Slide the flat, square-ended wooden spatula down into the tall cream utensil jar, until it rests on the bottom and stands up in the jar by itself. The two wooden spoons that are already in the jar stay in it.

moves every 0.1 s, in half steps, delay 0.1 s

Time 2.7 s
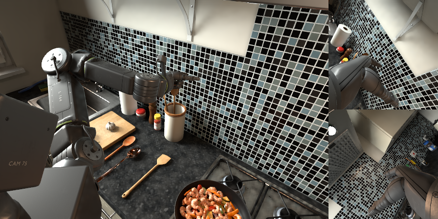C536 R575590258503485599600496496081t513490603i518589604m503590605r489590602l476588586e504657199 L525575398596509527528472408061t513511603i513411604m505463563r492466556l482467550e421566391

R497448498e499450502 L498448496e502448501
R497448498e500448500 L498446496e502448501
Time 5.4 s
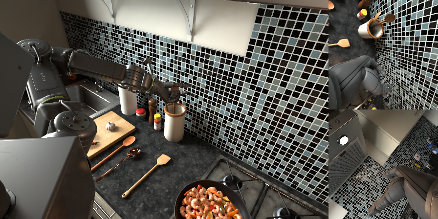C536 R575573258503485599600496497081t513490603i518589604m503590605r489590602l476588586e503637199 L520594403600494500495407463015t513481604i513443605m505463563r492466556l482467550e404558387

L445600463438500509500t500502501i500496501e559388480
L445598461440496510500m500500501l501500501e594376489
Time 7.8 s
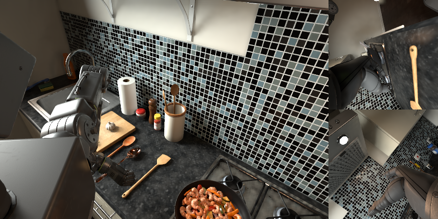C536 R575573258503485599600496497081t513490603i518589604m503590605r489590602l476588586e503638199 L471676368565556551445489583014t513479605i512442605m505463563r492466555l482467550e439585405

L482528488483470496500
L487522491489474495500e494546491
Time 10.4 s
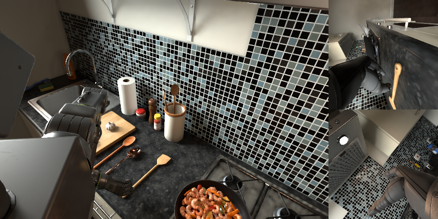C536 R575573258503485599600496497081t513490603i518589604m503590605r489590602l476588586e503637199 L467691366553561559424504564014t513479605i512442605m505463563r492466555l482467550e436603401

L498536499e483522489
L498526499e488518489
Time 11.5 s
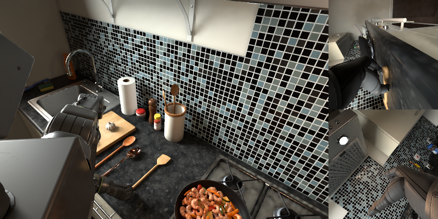C536 R575573257503485599600496496081t513490603i518589604m503590605r489590602l476588586e503637199 L467697366553561559423504564014t510479604i512442605m505463563r492466555l482467550e432609398

hold
Lt503495500i501505500
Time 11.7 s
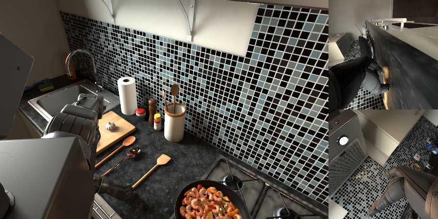C536 R575573257503485599600496496081t513490603i518589604m503590605r489590602l476588586e503637199 L467697366553561559423504564012t510478604i512442605m505463563r492466555l482467550e432609398

Li501506500
hold
Lt503496500i501507499
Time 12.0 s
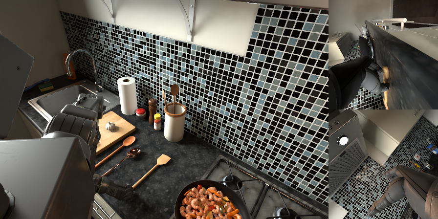C536 R575573257503485599600496496081t513490603i518589604m503590605r489590602l476588586e503637199 L466697366553561559424504564010t510476604i512442606m505463563r492466555l482467550e432609398

Lt502496500i501508499
Lt502496500
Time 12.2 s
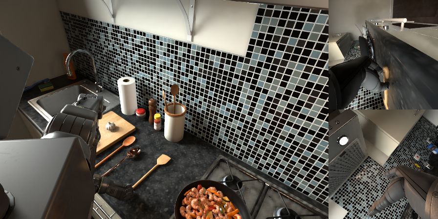C536 R575573257503485599600496496081t513490603i518589604m503590605r489590602l476588586e503637199 L467697366553561559424504564008t510474604i512443606m505463563r492466555l482467550e432609398

Lt502495500i501509499
Lt502495500i501509499
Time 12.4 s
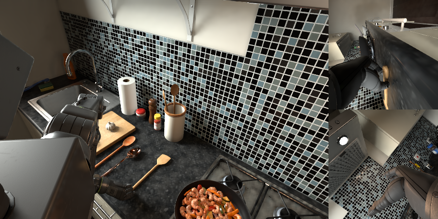C536 R575573257503485599600496496081t513490603i518589604m503590605r489590602l476588586e503637199 L467697366553561559424504564006t510472604i512443606m505463563r492466555l482467550e432609398

Lt502495500i501510499
Lt502495500i502511499
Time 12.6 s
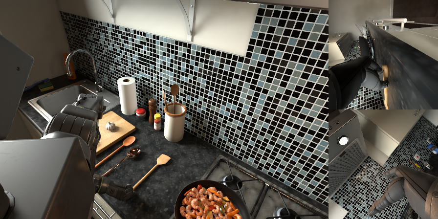C536 R575573257503485599600496496081t513490603i518589604m503590605r489590602l476588586e503637199 L467697365553561559424504564003t511470605i512444607m505463563r492466555l482467550e432609398

Lt502495500i502512499
Lt502497500
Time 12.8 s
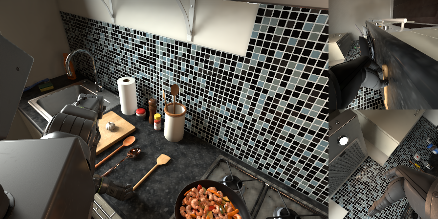C536 R575573257503485599600496496081t513490603i518589604m503590605r489590602l476588586e503637199 L467697365553561559424505564001t511468605i512445607m505463563r492466555l482467550e432609398

Lt502495498i502513496m500500499l500500499
Lt503491496i503517494m500500497r500500498l500500498
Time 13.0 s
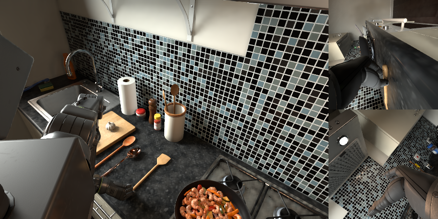C536 R575573257503485599600496496081t513490603i518589604m503590605r489590602l476588586e503637199 L467697365553561559424504564001t511468605i512446608m505463563r492466555l482467550e432609398

Lt503487495i503520493
Lt503489496m500500497r500500497l501500498
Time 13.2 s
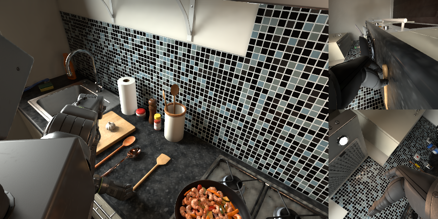C536 R576573257503485599600496496081t513490603i518589604m503590605r489590602l476588586e503637199 L467697365553561559424505564000t511467604i512446607m505463561r492467554l482467549e432609398

Lt502489496m500500497l501500498
Li504520493r500500498
Lm500500497r500500498l500500498
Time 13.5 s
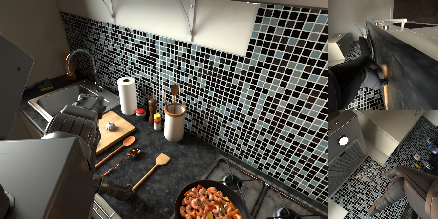C536 R576573257503485599600496496081t513490603i518589604m503590605r489590602l476588586e503637199 L467697365553561558424505564000t511466604i512446607m505463559r492467552l483467548e432609398

hold
Lm500500497r500500498l500500498
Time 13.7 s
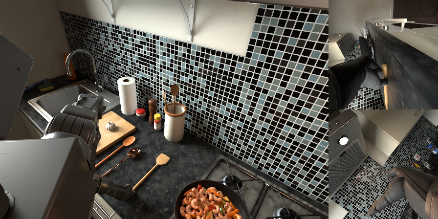C536 R575573257503485599600496496081t513490603i518589604m503590605r489590602l476588586e503637199 L467697365553561558424505564000t511466604i512446607m506463557r492467551l483467546e432609398

L497502505
L501480506493498510500m500500498r500499498l500500498
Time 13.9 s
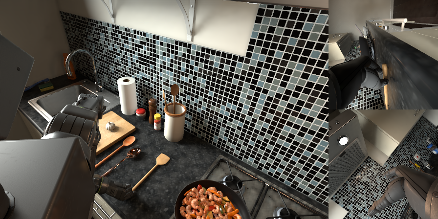C536 R576573257503485599600496496081t513490603i518589604m503590605r489590602l476588586e503637199 L467697365553561558424505564000t511466604i513446607m506463556r492467550l482467545e432609398

L509452508484496516500m500500498l500499498
L527424511476494522500
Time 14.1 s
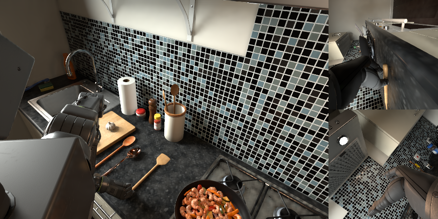C536 R575573257503485599600496496081t513490603i518589604m503590605r489590602l476588586e503638199 L467696366551564557423504564000t511467604i515448607m506463555r492466549l482467544e432608399

L542406513469490525500t502492498i500514496m500499498r500499499
L563396518465484527500t502490497i500515495l500499499
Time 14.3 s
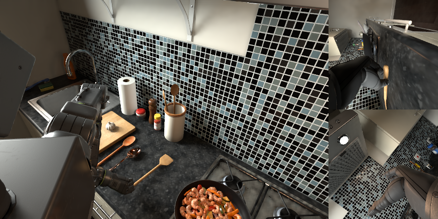C536 R575573258503485599600496496081t513490603i518589604m503590605r489590602l476588586e503637199 L469689367545572553422503562000t511468604i515449607m506463553r492466549l482466543e436600402

L580390525459478528500t503488496
L595388530455474528500i501513496r499499499
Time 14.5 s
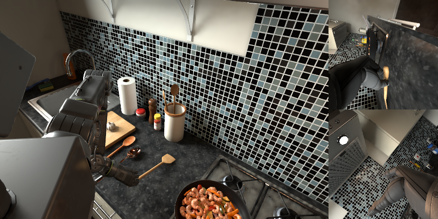C536 R576573258503485599600496496081t513490603i518589604m503590605r489590602l476588586e503637199 L475680369536581547418503557001t511469605i513450606m506462552r492465548l482466543e441587405

L603390537453470527500t503489497i502511497
L602394542453466524500t502493498i501509498m500501501l500500501
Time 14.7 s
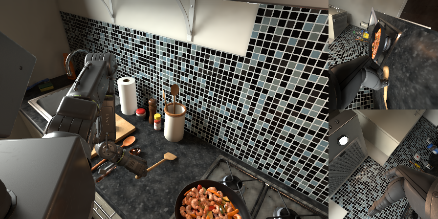C536 R576573258503485599600496496081t513490603i518589604m503590605r489590602l476588586e503637199 L483671372525589538413503550001t511469605i513449607m506462552r492465547l482465543e447571405

L598398548452464521500t503491497m500501502r500500501
L590404556450464517500t503489497i502511497
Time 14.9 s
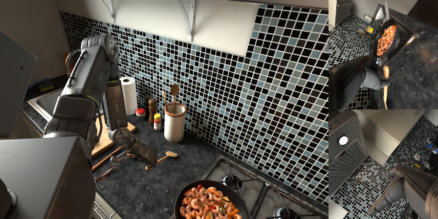C536 R576573258503485599600496496081t513490603i518589604m503590605r489590602l476588586e503637199 L492662375514595526409502540001t511469605i513449607m506462553r491465547l482465543e450556401

L583410567448464516500t502490497i501510497m500500502l501500501
L571418584447464515500t502491497i502509497r500500501
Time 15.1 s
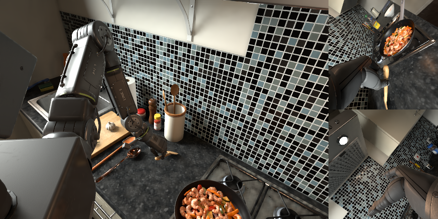C536 R576573257503485599600496496081t513490603i518589604m503590605r489590602l476588586e503637199 L500654379507599513405503530001t512469605i513449607m506463554r491465548l482465544e447546397

L559426599445466514500i501509497m500500502r500500501l501501501
L547436613442472512500
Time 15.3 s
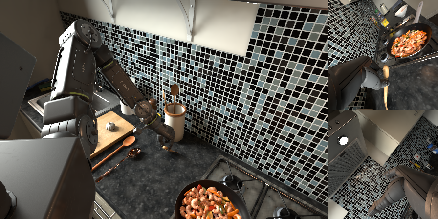C536 R575573257503485599600496497081t513490603i518589604m503590605r489590602l476588586e503637199 L506648387501600497402502519001t512469605i513449607m506463555r491465549l482465544e437546396

L538440617440478508500i501510497
L528428603445480504500t502489497i502511497
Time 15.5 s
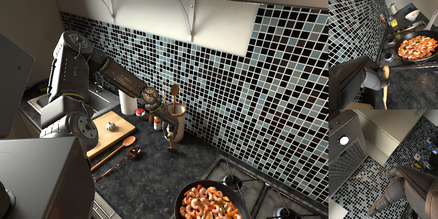C536 R575573258503485599600496497081t513490603i518589604m503590605r489590602l476588586e503637199 L510642397499598480400501510001t512469605i513449607m506463556r492465549l482466545e429555398

L516410580452478499500t502488496i502512496m500500499r500500499l500499500
L502382552465476496500t502487496i502513496m500500498l500499499
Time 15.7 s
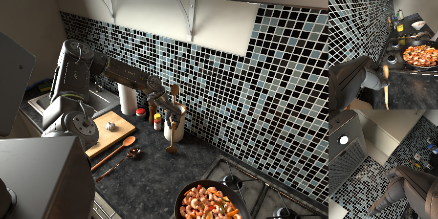C536 R575573258503486599600496497081t513490603i518589604m503590605r489590602l476588586e503637199 L513636405499593463400501504001t512469605i513449607m506463556r492465549l482466545e428562400

L491362532473474494500t502486495i502515495r500499498
L482348527477474492500i503516495m500500498
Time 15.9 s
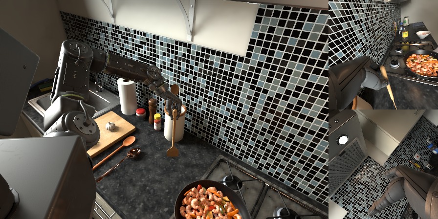C536 R576573258503485599600496497081t513490603i518589604m503590605r489590602l476588586e503637199 L513626410503589454400502496000t512469605i513449607m506463555r492465549l482465544e427562400

L478348529477476492500l500500499
L482350538476476493500
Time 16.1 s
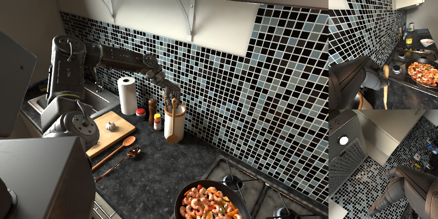C536 R575573257503485599600496496081t513490603i518589604m503590605r489590602l476588586e503637199 L512612412509585448401504488000t512469605i514449607m506463554r492464548l482465544e424558398

L487354549477478494500m500499499e493476488
L494364563481478497500
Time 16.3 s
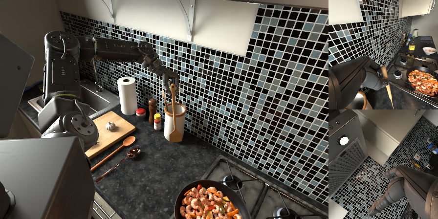C536 R575573257503485599600496496081t513490603i518589604m503590605r489590602l476588586e503637199 L511599415515581443402504481000t511469605i515449607m506463553r492464547l482465543e422554396

L502378576486480500500e541474503
L517406586496480502500e572464507
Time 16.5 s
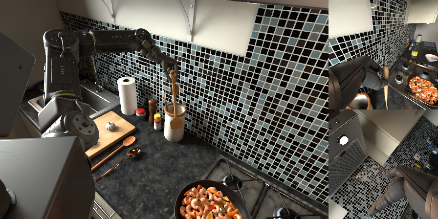C536 R575573258503485599600496496081t513490603i518589604m503590605r489590602l476588586e503637199 L511587421520577440404504474000t511469605i515449607m506462553r492464547l482465543e422553395

L531438590506484506500e597468510
L543472584513488509500e605482512
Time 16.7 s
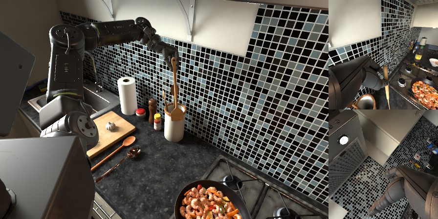C536 R575573258503485599600496496081t513490603i518589604m503590605r489590602l476588586e503637199 L512579429522577440405503469000t511468605i515449607m506462553r492464547l482465543e427550396

L544496575518492509500e601500515
L536510558518494509500t504486495i500515494e579510512
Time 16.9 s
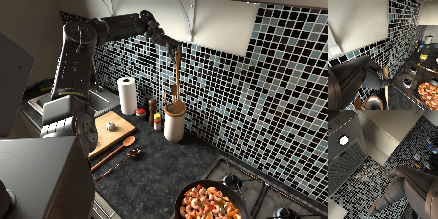C536 R575573258503485599600496496081t513490603i518589604m503590605r489590602l476588586e503637199 L516577437522580443406501466000t511468605i515449607m506462553r492464547l482465543e436547397

L525516541514496507500
L515514524511496505500
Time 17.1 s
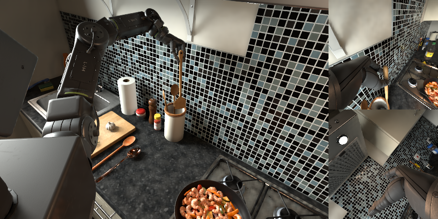C536 R576573258503485599600496496081t513490603i518589604m503590605r489590602l476588586e503637199 L519578442520583448406500465000t511469605i514449607m506462553r492464547l482465543e444548398

L509510516508498503500
L506506509506498502500t503489497i502511497
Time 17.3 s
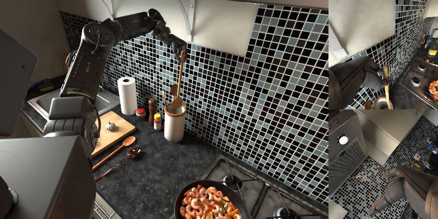C536 R576573258503485599600496496081t513490603i518589604m503590605r489590602l476588586e503637199 L521579445519584450407500464001t512469605i513449606m506462553r492464547l482465543e448549398

L506504506506498502500t503493498i501508498m500501501
L504504505m500501502r500501501l500500501
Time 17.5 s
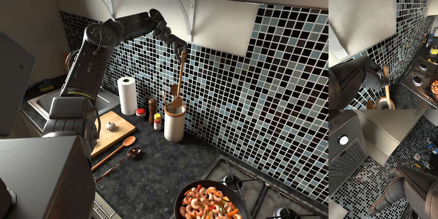C536 R575573258503485599600496496081t513490603i518589604m503590605r489590602l476588586e503637199 L521580446519585451407500464001t513469605i513449607m506462553r492464547l482465543e450550399

Lt502491497r500501502l501500502
Lt501491497m500500502
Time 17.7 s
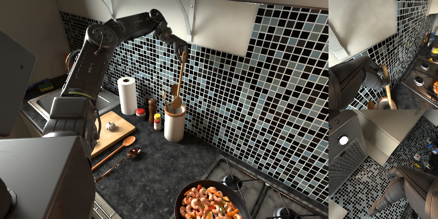C536 R576573258503485599600496496081t513490603i518589604m503590605r489590602l476588586e503637199 L522580447519586452407500463001t514469605i513449607m506463554r492464548l482465543e450550399

hold
hold
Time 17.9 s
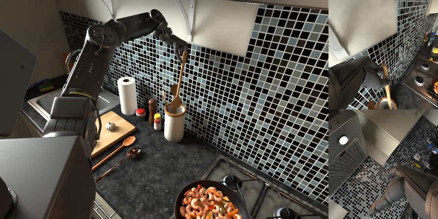C536 R576573258503485599600496496081t513490603i518589604m503590605r489590602l476588586e503637199 L522581447519586453407500463001t514469605i513448607m506463555r492465549l482465545e451550399

hold
hold
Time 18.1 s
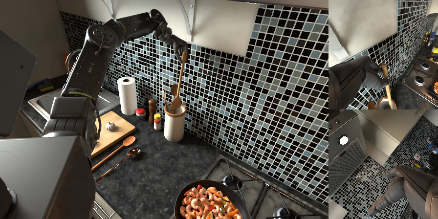C536 R575573258503485599600496496081t513490603i518589604m503590605r489590602l476588586e503637199 L522581447519586453407500463001t514469605i513448607m506463555r492465549l482465545e451550399

L497496493t500492497i502510497l500501501
hold
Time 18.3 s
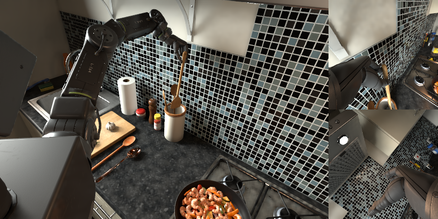C536 R575573258503485599600496496081t513490603i518589604m503590605r489590602l476588586e503637199 L522581447519586453407500463001t514469605i513448607m506463555r492465549l482465545e451550399

hold
hold
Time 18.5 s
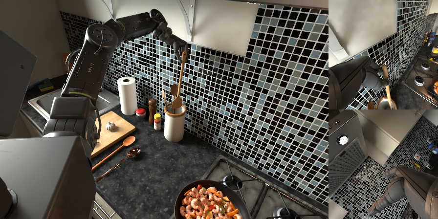C536 R576573258503485599600496496081t513490603i518589604m503590605r489590602l476588586e503637199 L522580446519586453407500463001t513469605i513449607m506463555r492465550l482466545e450550399

hold
L493520496503500499500
